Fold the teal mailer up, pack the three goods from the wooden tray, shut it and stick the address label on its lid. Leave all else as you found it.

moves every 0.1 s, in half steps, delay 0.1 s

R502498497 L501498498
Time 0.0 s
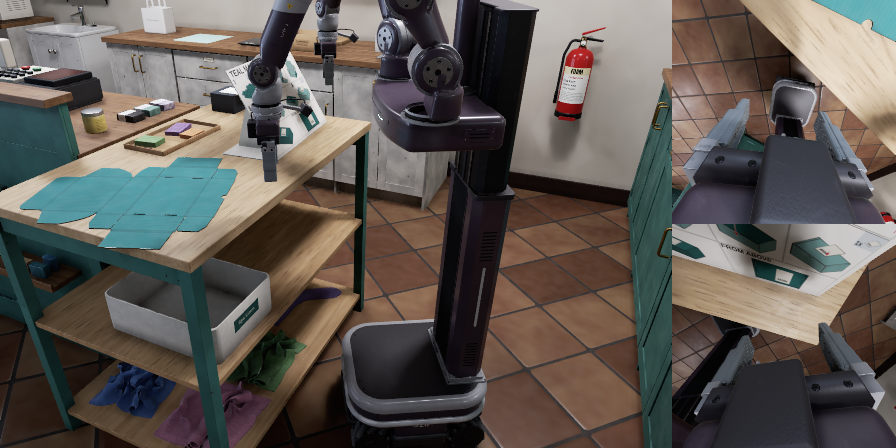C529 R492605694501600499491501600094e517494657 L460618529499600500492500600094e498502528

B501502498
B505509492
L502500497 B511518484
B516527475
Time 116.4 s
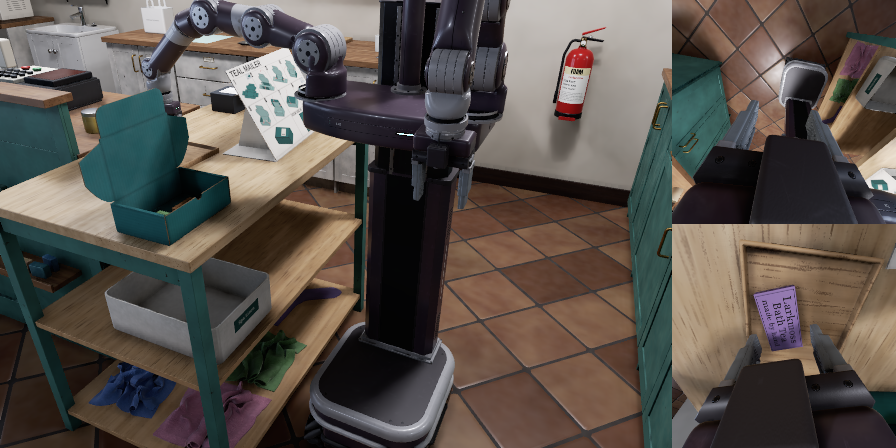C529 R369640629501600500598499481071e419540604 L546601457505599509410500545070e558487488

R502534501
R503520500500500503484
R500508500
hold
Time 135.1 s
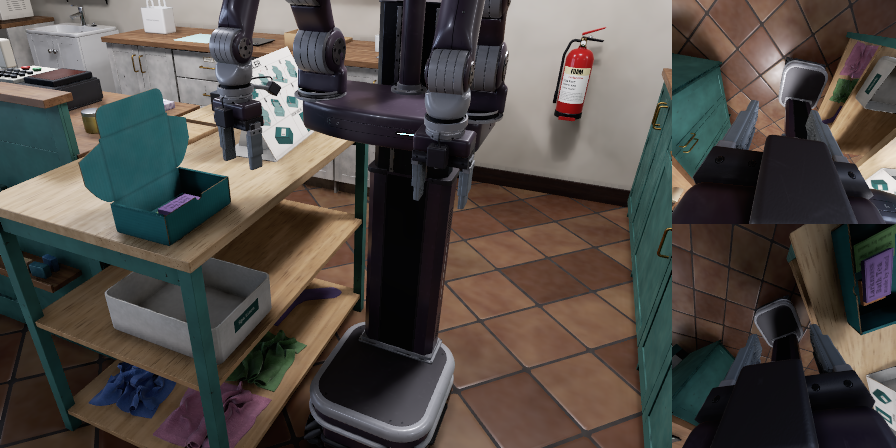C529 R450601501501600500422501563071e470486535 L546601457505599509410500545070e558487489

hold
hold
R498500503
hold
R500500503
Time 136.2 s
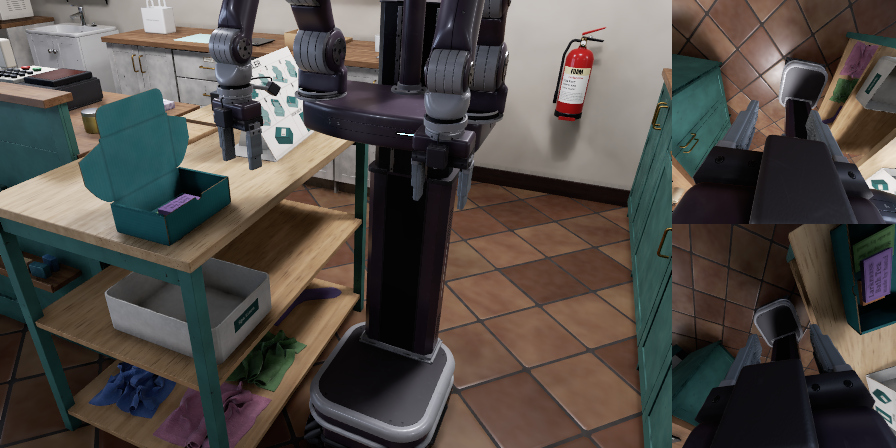C529 R449601502501600499423501564071e470486535 L544601456505600509411501546070e557487486

B515523449
B519529439
B521532432
B522533428
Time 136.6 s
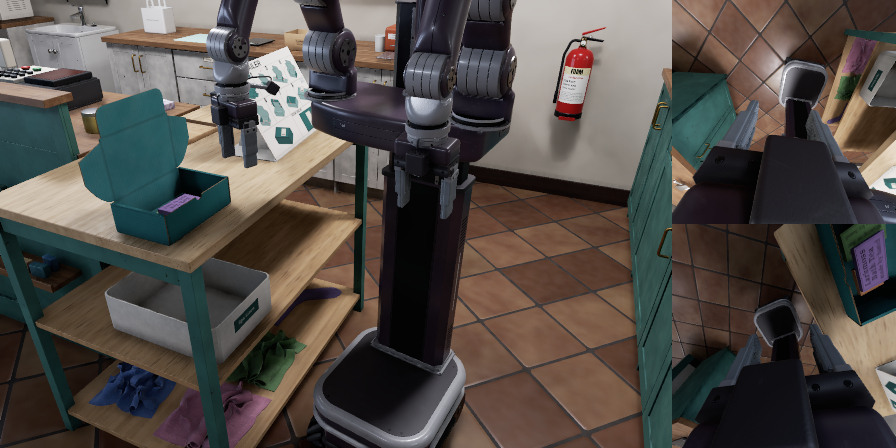C529 R448601505501600499432501573071e472486535 L536601447506600508418500557070e553487476

B522532428
B521531432
B519528440
B515523451
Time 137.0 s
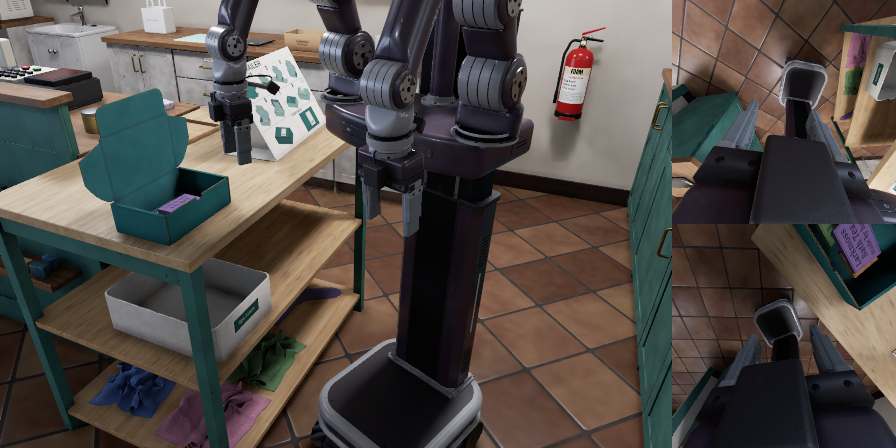C529 R446601510500600499449501586071e476486535 L520601435508599507432500573070e542487460

B511516464
B506509479
B502504491
B502502492
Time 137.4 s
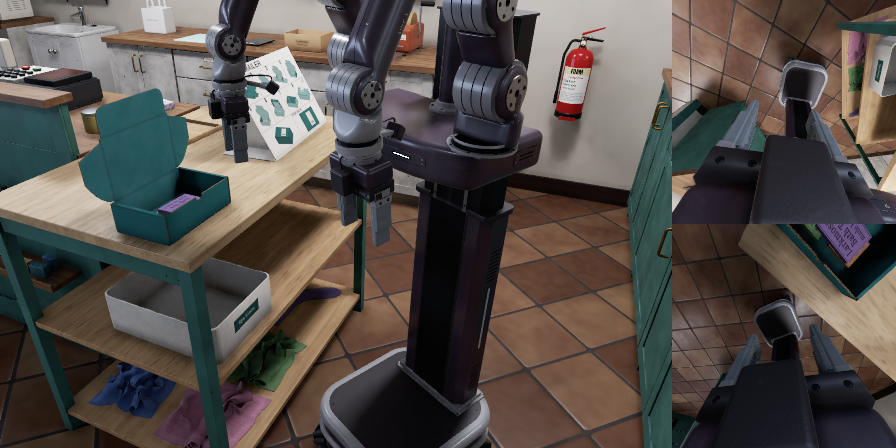C529 R445601512500600500459500591071e478486535 L510601429508599506441500580070e535487453

B504504485
B507507475
B510509466
B513511458
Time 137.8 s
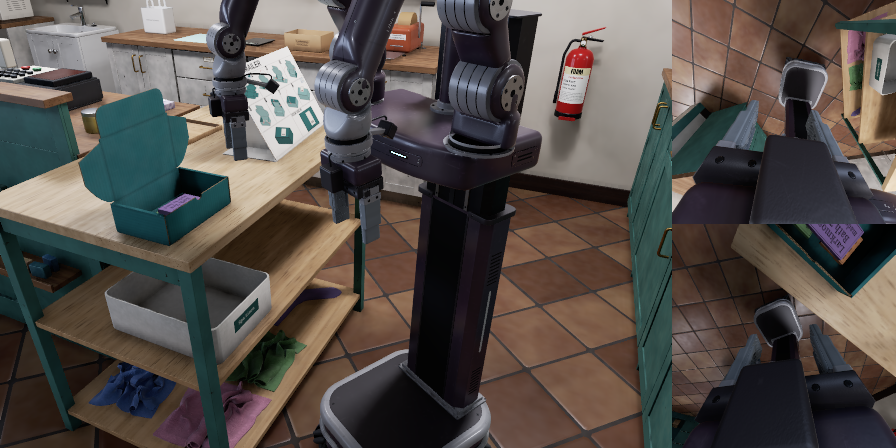C529 R444601516500600499463501593071e478486535 L505601430509600505444501583070e532487451

B515514450
B517516442
B519517436
B521518430
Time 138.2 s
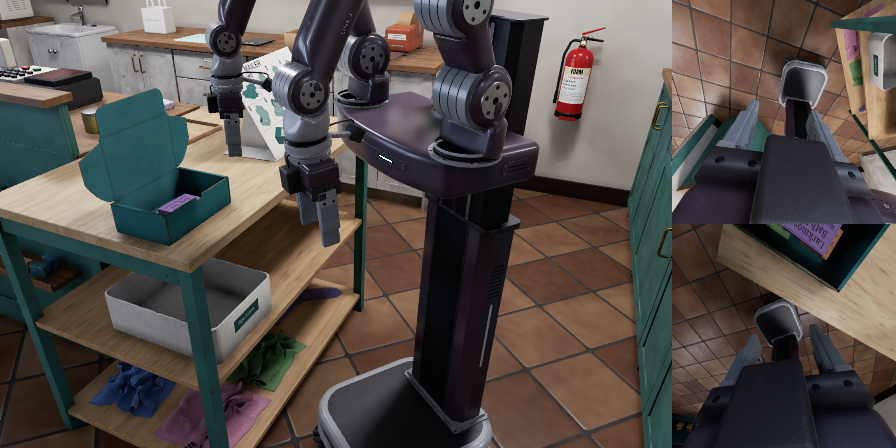C529 R442601523500600499477501597071e478486537 L490601429509599504457500590070e519487446

B523520426
B524521422
B525521419
B525521417
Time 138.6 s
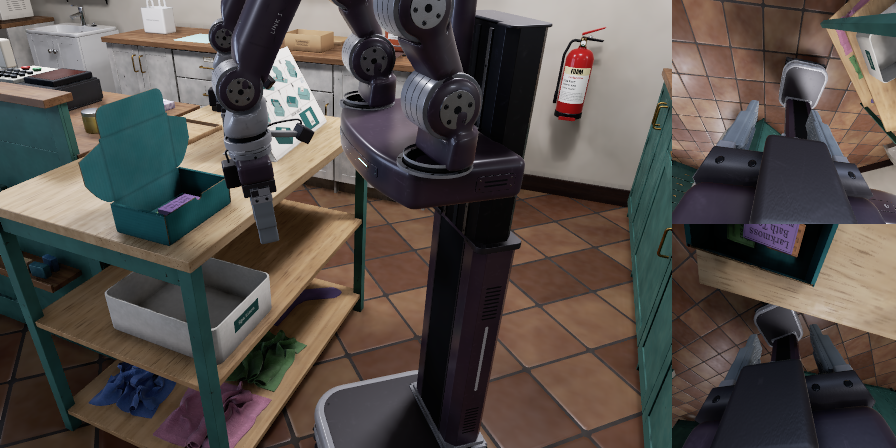C529 R440601534500600499499501600071e479486541 L467601432510599502478500597070e499487443

B525521417
B525521418
B525521419
B524521421
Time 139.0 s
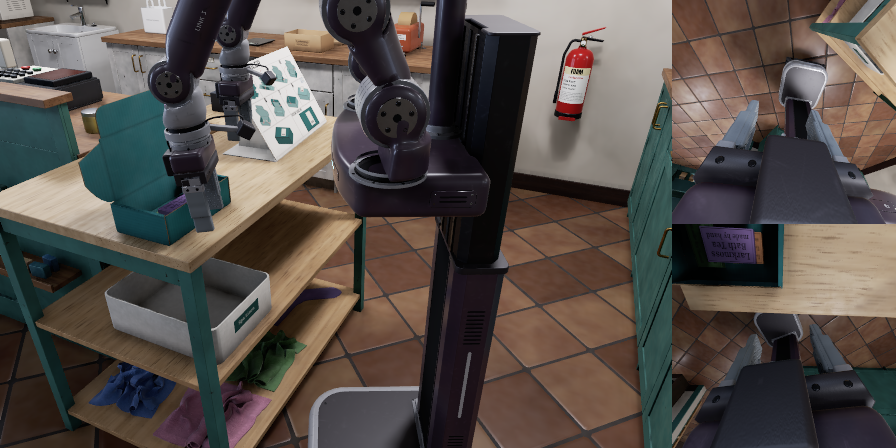C529 R442601548500600499523501597071e481486544 L443601442510599499502500600070e476487444

B523520425
B521519429
B519517435
B518515441
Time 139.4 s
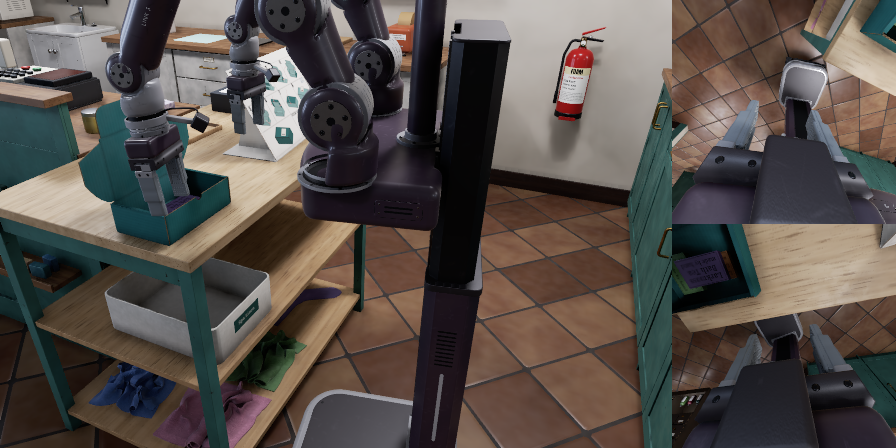C529 R446601559500600499545501589071e484486547 L423601456510599497525500597070e457487451

B516514448
B513512456
B510510465
B508507473
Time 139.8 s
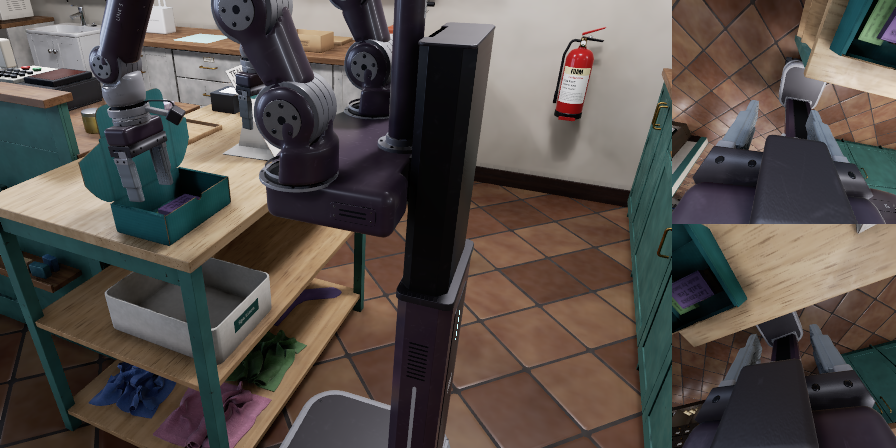C529 R450601566500600499558501581071e486486548 L411601468509599496540500592070e444487458

B505505482
B502503491
hold
hold
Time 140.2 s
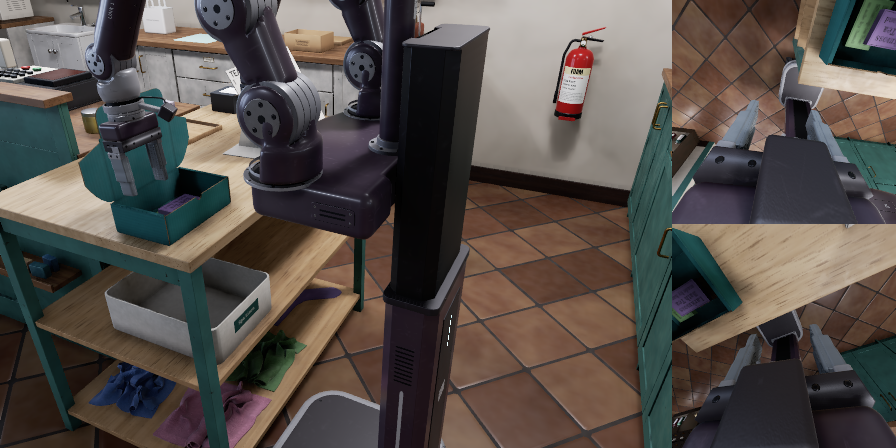C529 R452601569500600499563501578071e487486549 L408601473509599495545500589070e440487460

hold
hold
R482496505499488512500 L484478533504500508486
R464490506498476520503 L468456566508498516473
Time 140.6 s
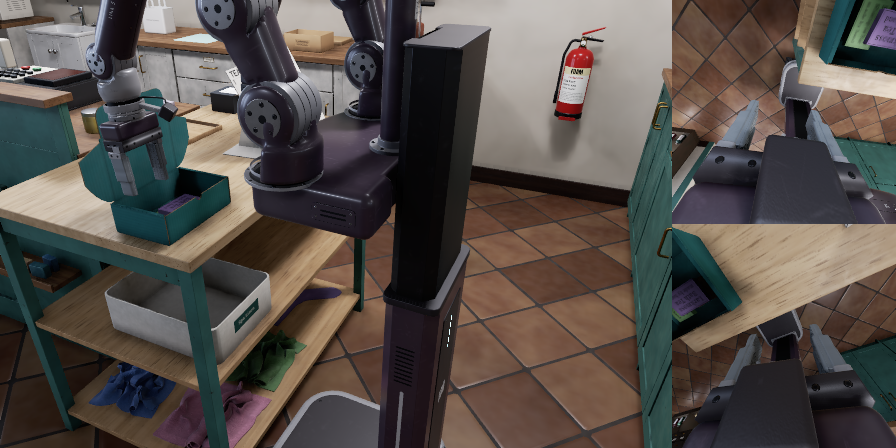C529 R453601568500600499563501578071e487486549 L408601473509599495545500589070e439487460

R457488509497472525500 L465448581511498520500
R457490509499470526500 L465448581511498520486
R457490509499470526500 L463448579511500520500
R457488506499472526504 L463448579511500520486
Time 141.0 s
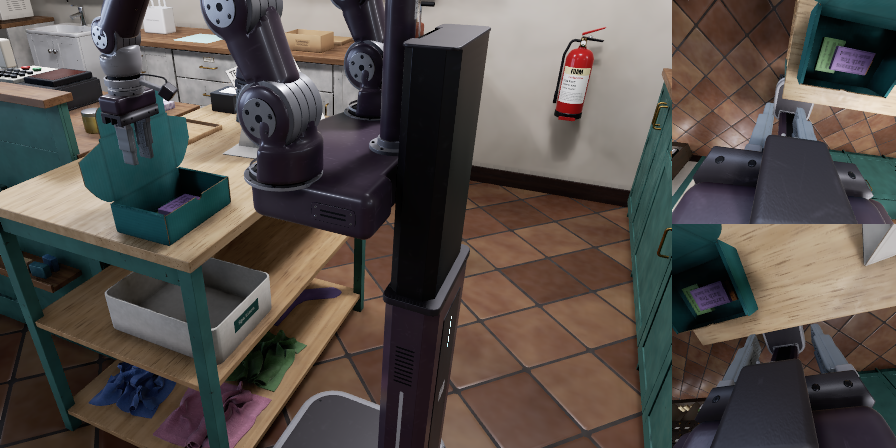C529 R443599570482598495543512590074e487486551 L399590490494600502544501590029e446484464

R455488505498472528500 L462448581512498521500
R455488508498472528500 L462448581512498521485
R455488508498470528500 L462448581512498521500
R458488507497472525500 L461452580511500520500
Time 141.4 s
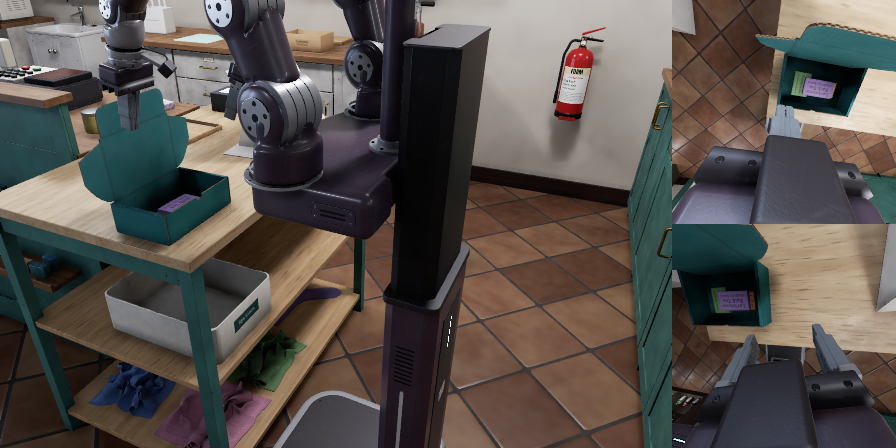C529 R434598572467594489523520595078e487488553 L392580505481598508543501590000e448484467

R473492503498484516500 L457466578508500513500
R490496500500494507503 L455482574
L454494565
L456504552
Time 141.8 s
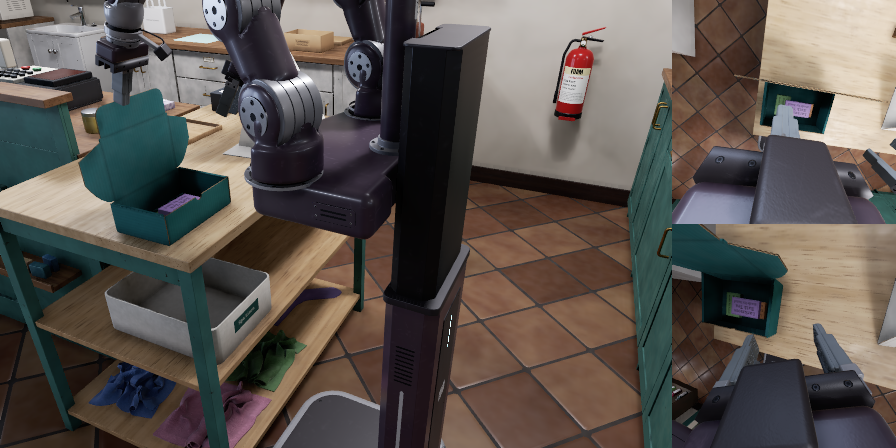C529 R428596573458589482508523597081e486491556 L382573522473595512543501590000e445488474

L473510528
L493512507
L501510498
L502512497
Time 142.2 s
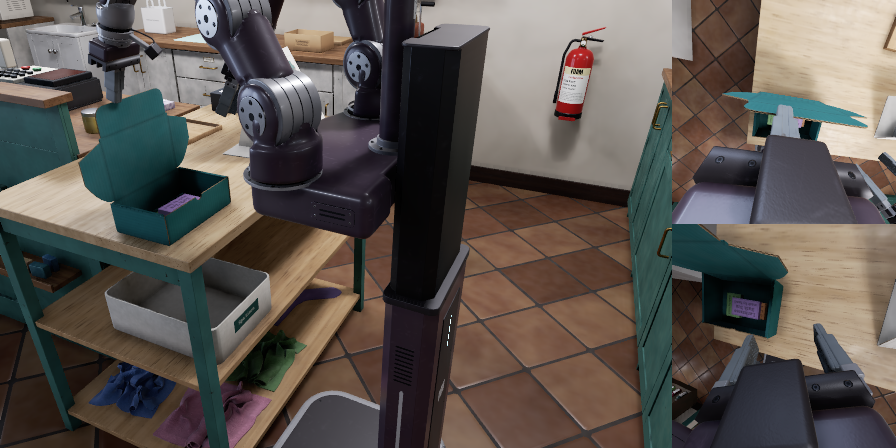C529 R428596573458589482507523597081e486490556 L376575530472595513543500590000e440494479

hold
R500500500 L501512498
hold
hold
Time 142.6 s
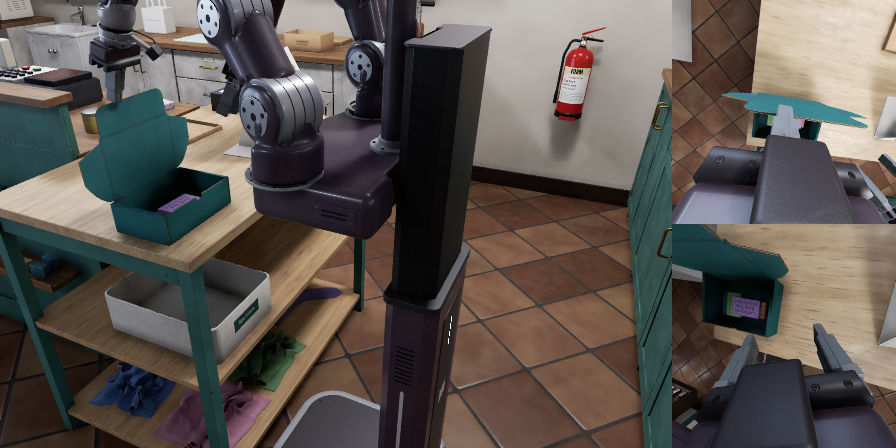C529 R428596573458589482507523597081e486491556 L376575530471595513543500590000e439494479

R497490500 L518510488
R493482503500500500504 L533508481
R492478501 L541510477
R489476502 L543514477
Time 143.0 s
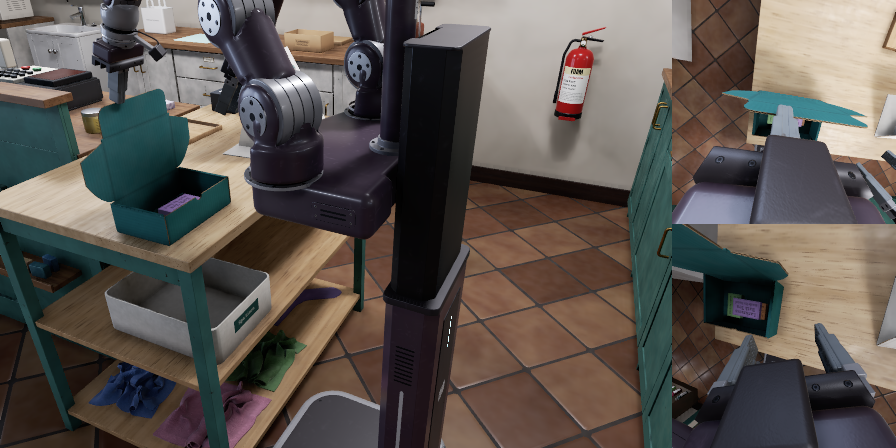C529 R427595573458589482507523597085e487490556 L379575528471595513543500590000e442492478

R489478502501498498500 L547524475
R489478505501498498504 L548536473
R489480505 L546556473
R483482500 L538576478
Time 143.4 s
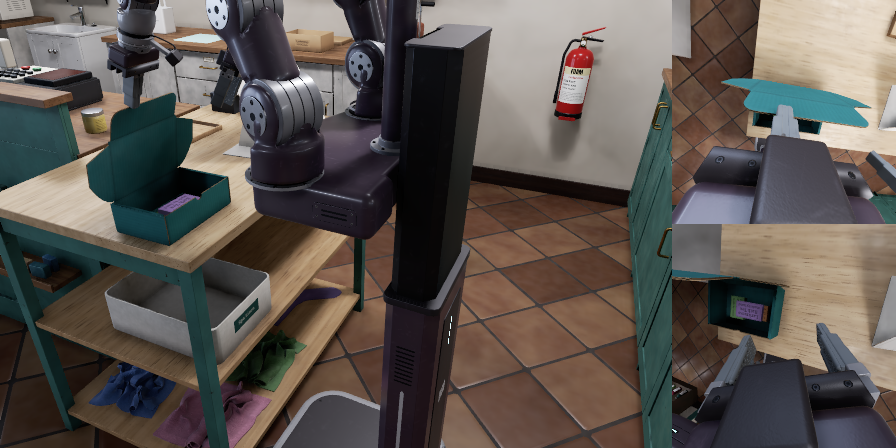C529 R425590574459589483507522597089e487489555 L389577524471595514543500590000e447487474

R456486483 L519588487
R425486464 L503582492
R415486454 L492570497
R415488450 L486554502
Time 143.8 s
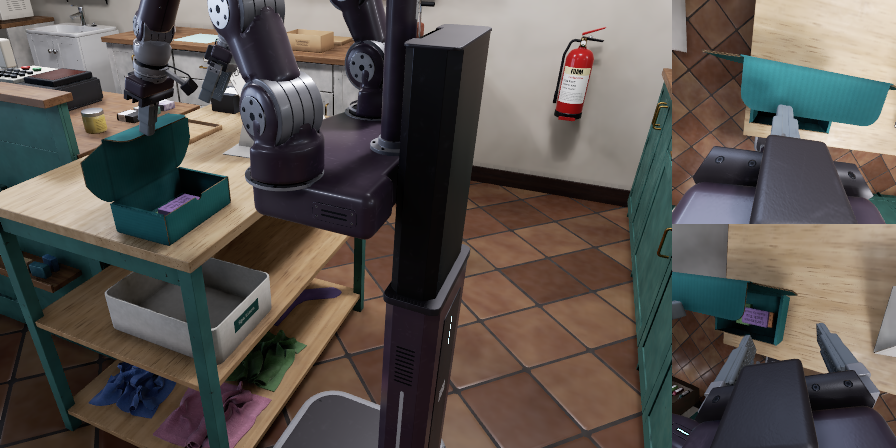C529 R416587571459590482507522597089e484489552 L393592522472595513543500590000e445491478

R420494451500498503500 L481540506
R425502454 L480528508
R428512459 L485518504
R435518464
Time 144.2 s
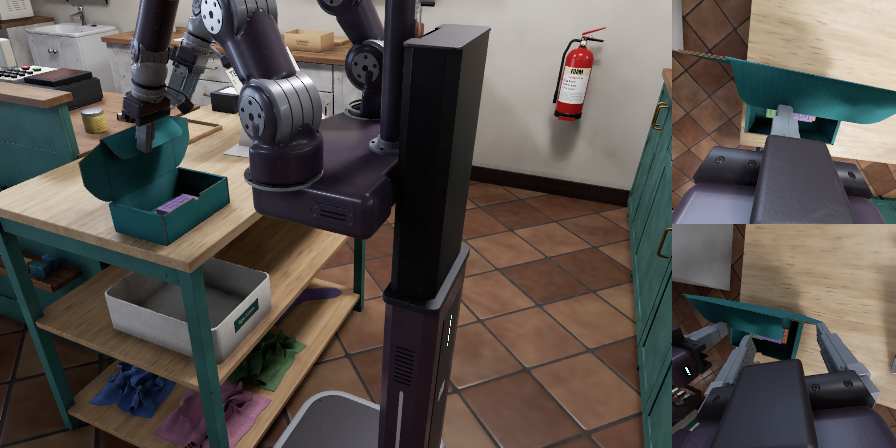C529 R399586561459590483506522597089e474493549 L389601523472595513543500590000e440497482

R460512477 L498502499
R487504491
hold
hold
